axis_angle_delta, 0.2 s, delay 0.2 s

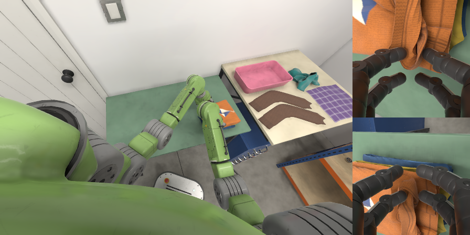R 480 -103 865, 24 -33 -91, -50 76 -41, 14, tips 18 -17 146, 18 14 145, -18 17 145, -18 -14 145. L 617 -14 864, 24 -33 -91, -51 76 -41, 17, tips 19 20 145, 18 -13 145, -18 -14 145, -18 13 145. Base. Camera 96 20 1567, 46 15 -87, 30 -95 0

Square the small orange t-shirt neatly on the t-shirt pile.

right position: -0.2 0.3 0.1; rotation: 0.80 0.60 0.01 5.4; gripper: 4.1; thumb: 0.0 -1.2 0.0; index: 0.0 1.5 0.1; middle: 0.0 1.2 0.2; ring: 0.0 -1.6 0.2
left position: -0.2 0.3 0.2; rotation: 0.80 0.60 0.00 5.3; gripper: 4.3; thumb: 0.0 1.0 0.2; index: 0.0 -1.6 0.2; middle: 0.0 -1.5 0.1; ring: 0.0 1.6 0.1
base: 0.0 0.0 0.0
